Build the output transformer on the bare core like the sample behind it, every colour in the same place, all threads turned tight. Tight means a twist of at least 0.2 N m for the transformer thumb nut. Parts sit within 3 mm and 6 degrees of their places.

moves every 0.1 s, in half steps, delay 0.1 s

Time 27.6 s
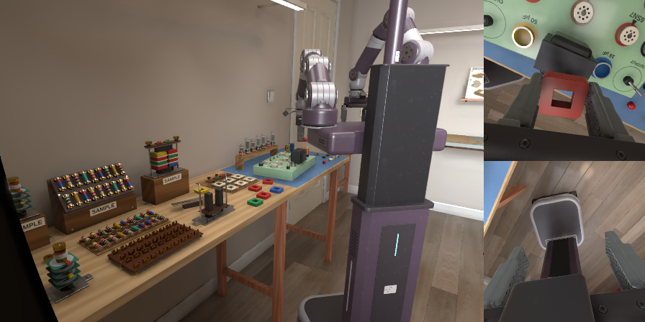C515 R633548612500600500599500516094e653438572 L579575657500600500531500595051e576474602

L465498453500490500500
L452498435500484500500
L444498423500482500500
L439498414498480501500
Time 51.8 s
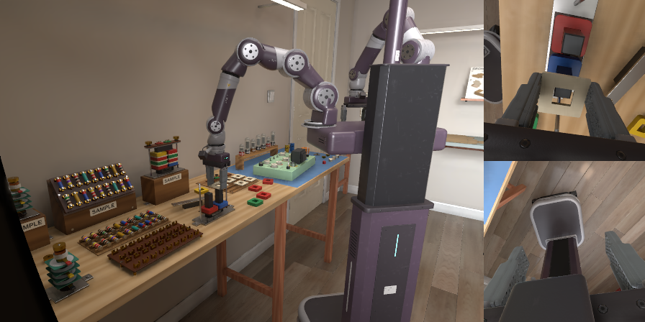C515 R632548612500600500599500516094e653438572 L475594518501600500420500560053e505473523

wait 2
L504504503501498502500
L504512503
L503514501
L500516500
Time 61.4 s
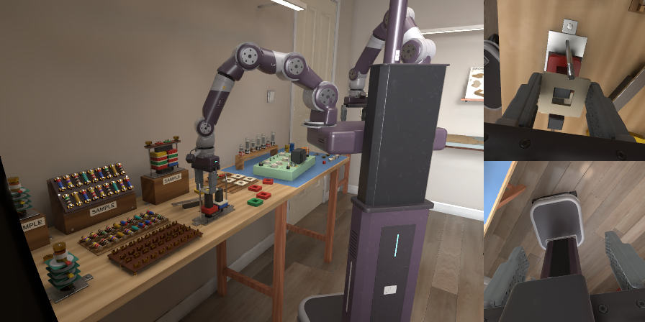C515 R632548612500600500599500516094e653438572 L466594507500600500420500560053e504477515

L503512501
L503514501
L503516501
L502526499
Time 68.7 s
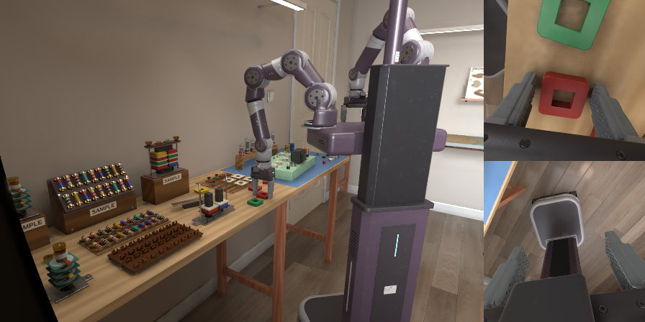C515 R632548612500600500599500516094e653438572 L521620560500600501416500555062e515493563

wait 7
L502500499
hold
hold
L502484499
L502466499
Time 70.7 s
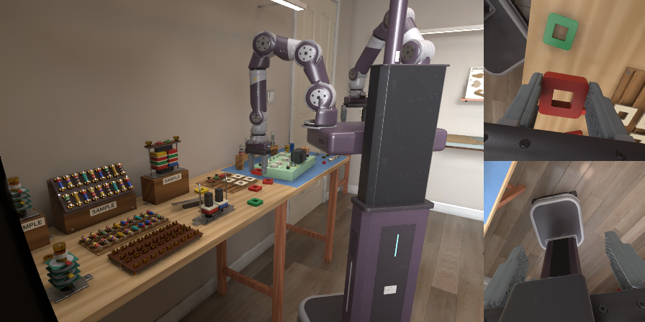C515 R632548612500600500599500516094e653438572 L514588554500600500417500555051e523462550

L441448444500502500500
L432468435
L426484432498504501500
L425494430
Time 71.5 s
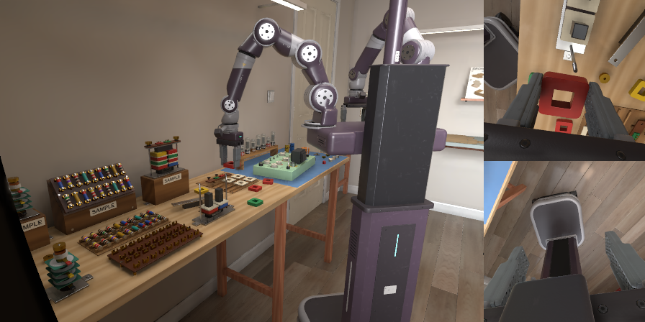C515 R632548612500600500599500516094e653438572 L485576528500600501419500559051e519457529

L458526461
L474544475
L488554488
L498556496
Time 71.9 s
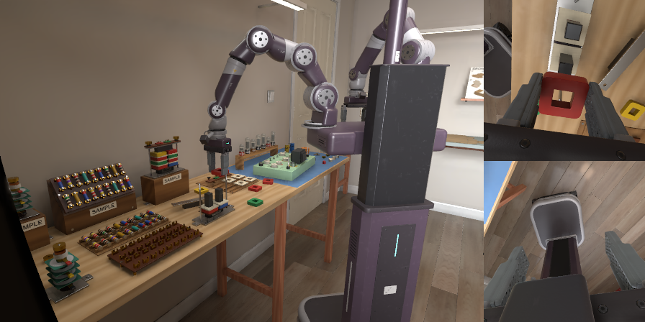C515 R632548612500600500599500516094e653438572 L476580519501600500420500560051e513465524

L502546499
L502530499
L504512500
L503502501
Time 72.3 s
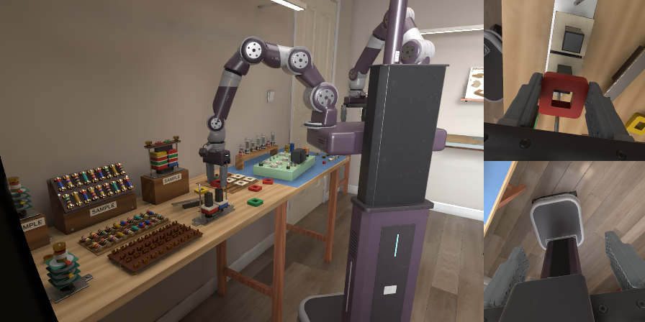C515 R632548612500600500599500516094e653438572 L475592518500600500420500560051e508473523

L503498501500502500500
hold
hold
L501504497
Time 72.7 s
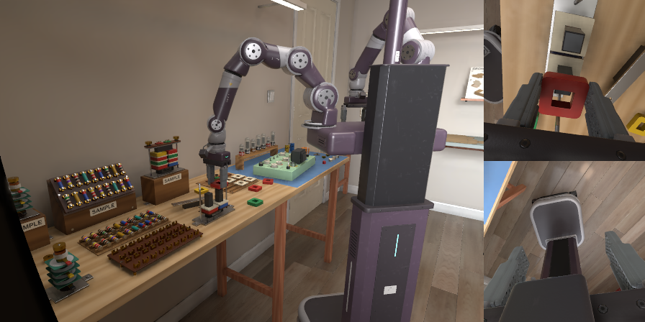C515 R632548612500600500599500516094e653438572 L475593519500600500420500560051e508473523

L499510498
L499512498
L500514500
L503524501
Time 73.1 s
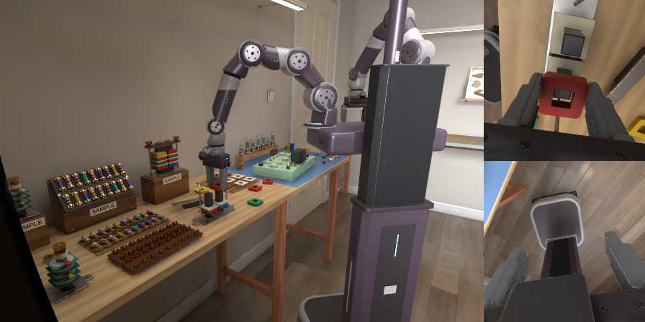C515 R632548612500600500599500516094e653438572 L475594518500600500420500560051e507475523

L502538499
L502542499
L502542499
L502532499
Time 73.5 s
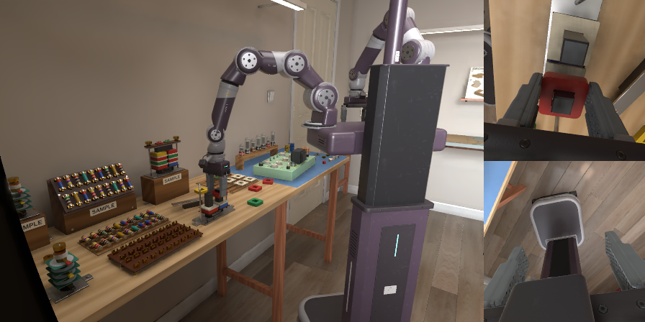C515 R632548612500600500599500516094e653438572 L475603518500600500420500560051e504481522

L502518499
L503506501
hold
hold
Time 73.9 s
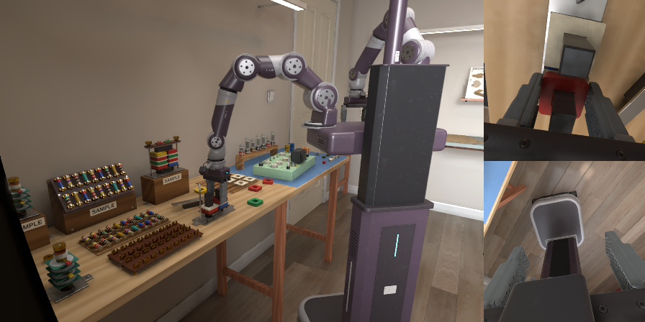C515 R632548612500600500599500516094e653438572 L475608518500600500420500560051e502486522

hold
L502500499500500500513
hold
hold
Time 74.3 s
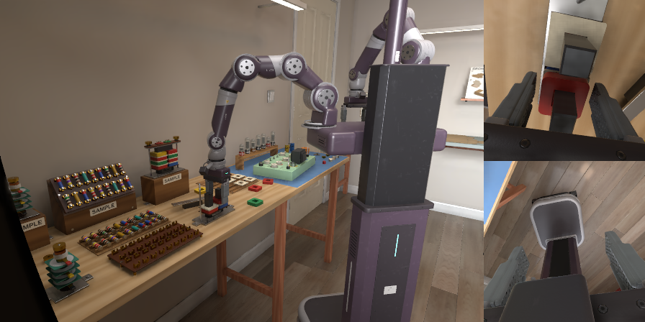C515 R632548612500600500599500516094e653438572 L475608518500600500420500560064e502486522

hold
L502488499
L502474499
L503452501
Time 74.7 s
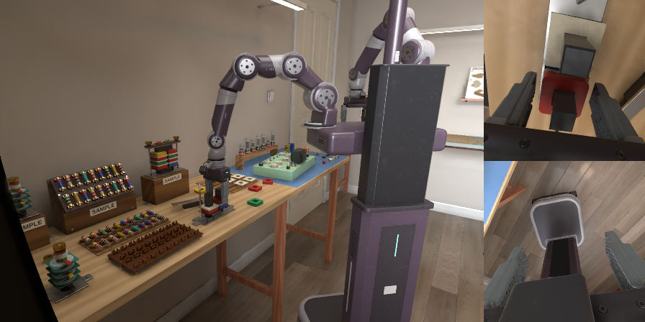C515 R632548612500600500599500516094e653438572 L475607518500600500420500560064e503485522

L503428501
L505412502
L510404506
L526416516
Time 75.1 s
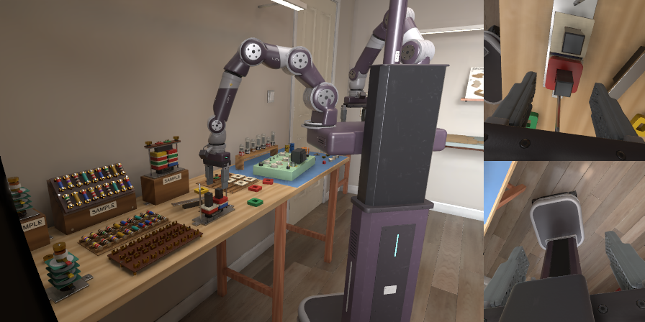C515 R632548612500600500599500516094e653438572 L475590518499600500420499560064e508473523

L551442531499502498500
L573468544
L587486553501504497500
L593496557502504499500
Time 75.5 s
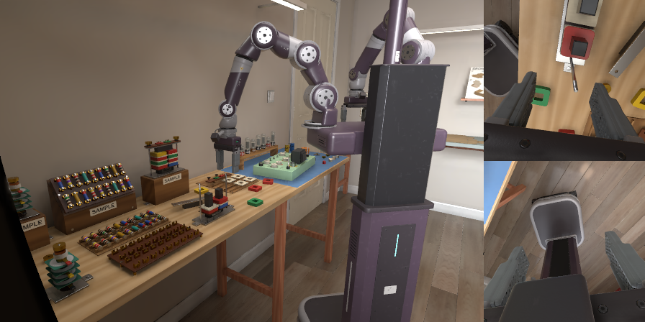C515 R632548612500600500599500516094e653438572 L487580526499600499421500561064e518460528

L593500557500504500500
L586510551
L573530544501504497500
L554552531
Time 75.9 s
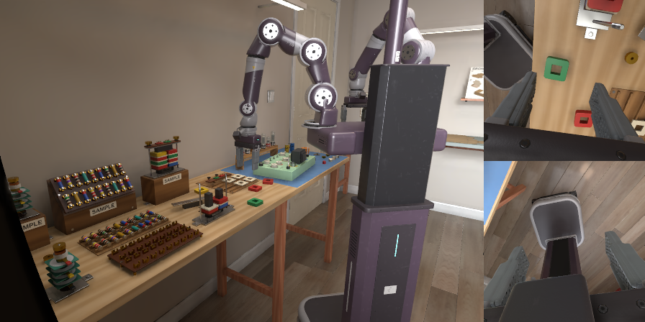C515 R633548612500600500599500516094e653438572 L506581538499600499423500563064e525456536

L528572515
Re500502500 L509584504e435576512
L504586500e429582511
L502584499
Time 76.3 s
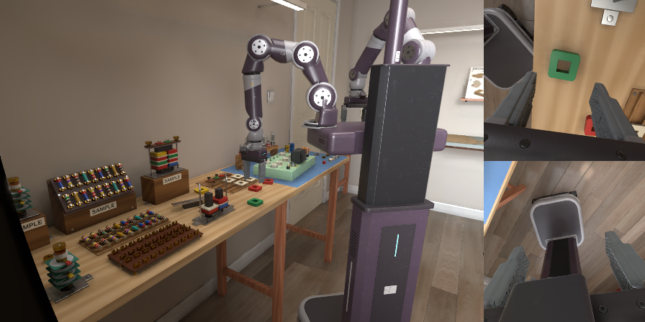C515 R632548612500600500599500516094e653438572 L511598541501600500423501564064e516468540

L502578499501500502500
L502562499
L504542498
L502524499
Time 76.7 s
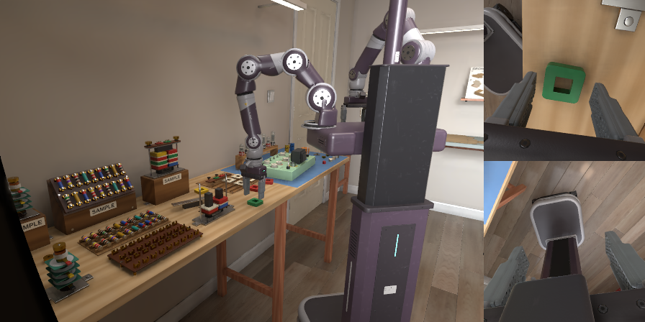C515 R632548612500600500599500516094e653439571 L511614541501600500423501564064e507485541

hold
hold
hold
hold
L502502499
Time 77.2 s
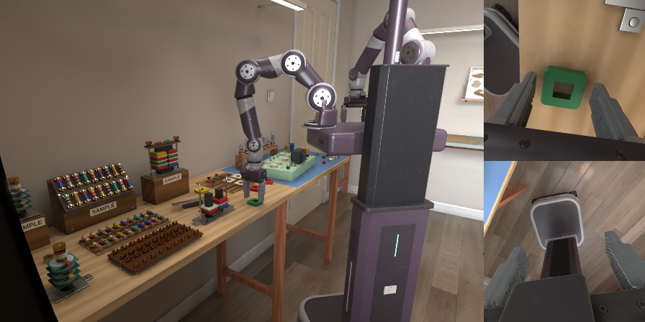C515 R632548612500600500599500516094e653439571 L511616541500600500423500564064e506488541

L502506499500502500500
L502506499
L502506499
L502508499
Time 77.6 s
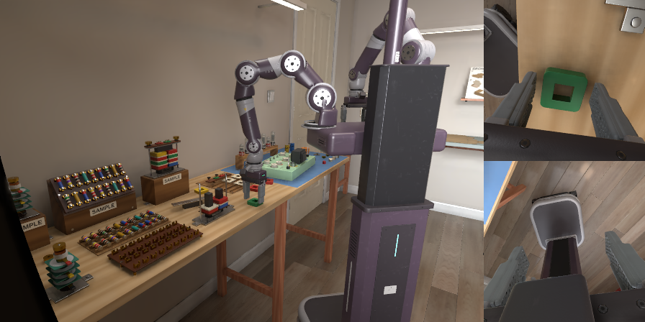C515 R632548612500600500599500516094e653439571 L511617541500600500424500565064e505490541

L502508499
L502508499
L502508499
L502506499
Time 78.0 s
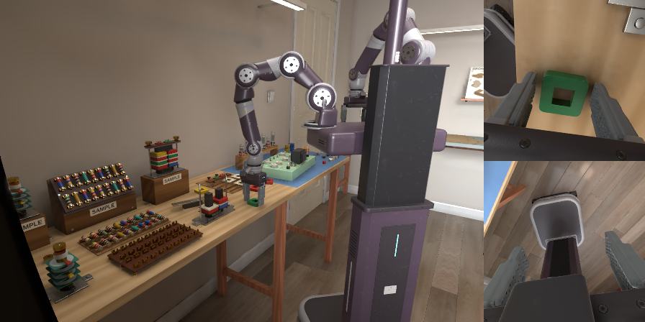C515 R632548612500600500599500516094e653439571 L511620541500600500424500565064e505492541

hold
hold
L502498499501500502477
hold
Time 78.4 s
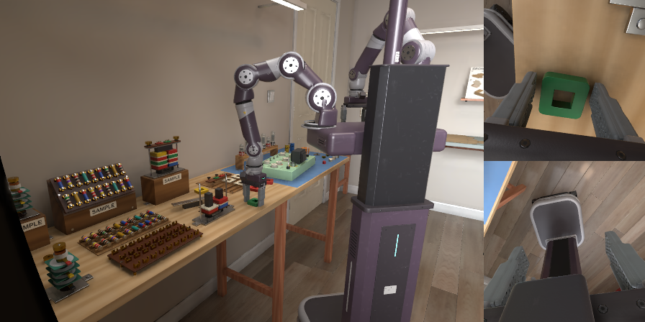C515 R632548612500600500599500516094e653439571 L511620541500600500424500565064e505493541

hold
hold
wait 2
L500482500
L500464500
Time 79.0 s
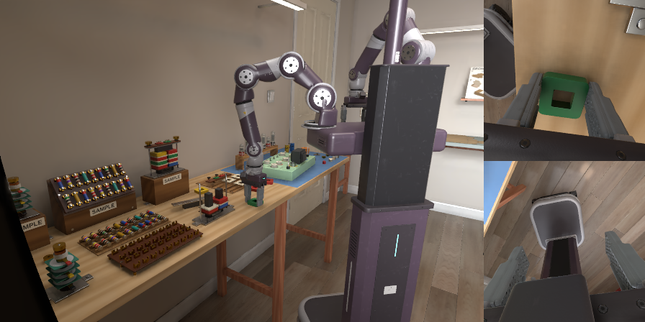C515 R632548612500600500599500516094e653439571 L511620541500600500424500565051e505493541

L501444497499500498500
L497424495
L491410491
L487408487
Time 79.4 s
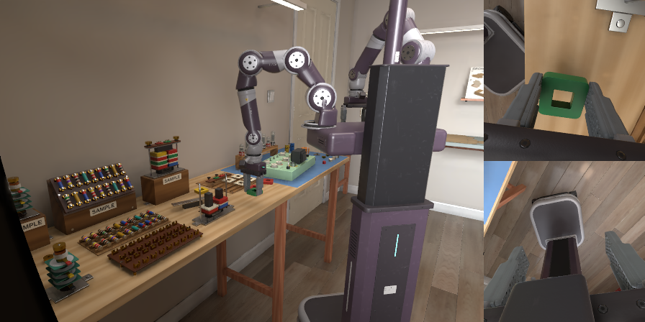C515 R632548612500600500599500516094e653439571 L509606540500600500424500565051e508481540

L486424485
Re500502500 L487442487e507446487
L486450489
L483454488
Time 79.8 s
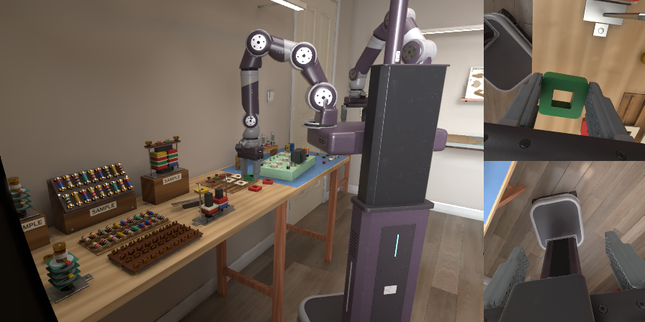C515 R632548612500600500599500516094e653439571 L506590537500600500424500565051e514465537

L482462487500498500500
L483472484
L480476483
L478476482
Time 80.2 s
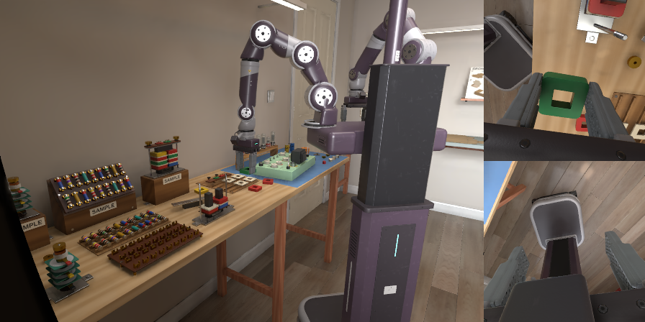C515 R632548612500600500599500516094e653439571 L502583534500600500423500564051e518458534

L477476480
L460480469498498501500
L438484451
L424490442500496500500
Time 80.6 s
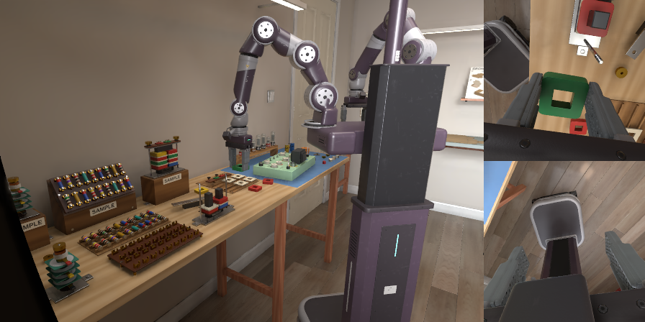C515 R632548612500600500599500516094e653439571 L494579528500600500423500564051e519456530

L421496439
L420498437498496501500
L421498439499496503500
L435512450
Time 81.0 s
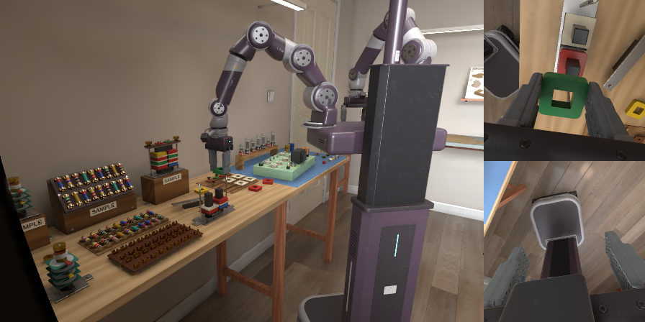C515 R632548612500600500599500516094e653439571 L476578514501600500421501561051e514461522

L450530462
L469544478498498501500
L487554491
L499548498
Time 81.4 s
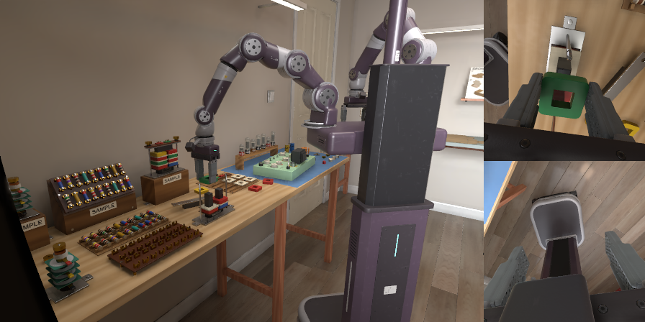C515 R632548612500600500599500516094e654439571 L466584507501600500420501561051e507470517

L503536501
L504520500
hold
L503498501
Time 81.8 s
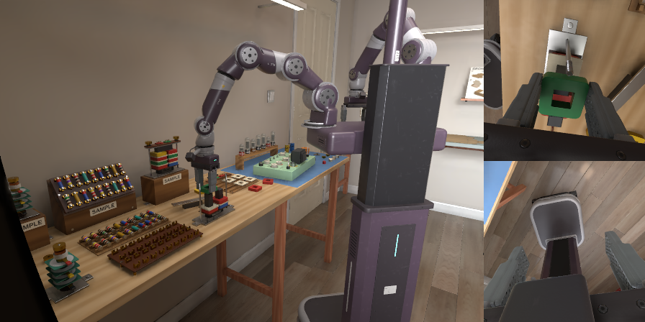C515 R632548612500600500599500516094e654439571 L466593507500600500420501560051e504477516

hold
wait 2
L502502499
L501508497501500502500
L501512497
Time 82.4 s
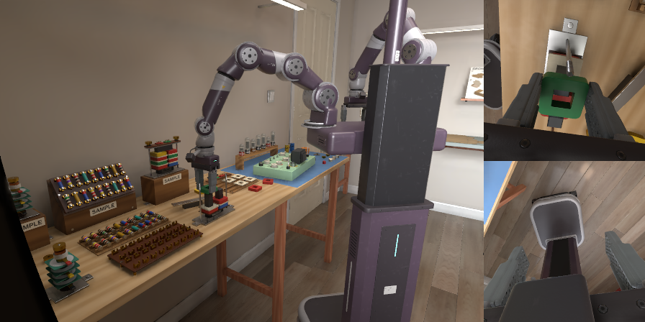C515 R632548612500600500599500516094e654439571 L466594507500600500420500560051e504477516

L502514499
L503526501
L503538501
L500542500
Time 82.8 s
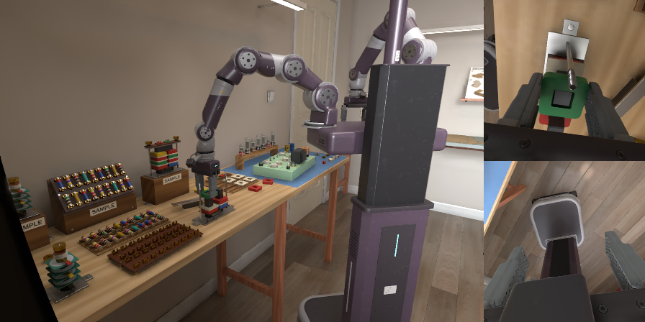C515 R632548612500600500599500516094e654439571 L466599507500600500420500560051e502481515

L500542500
L501530502
L501516502
L501506502
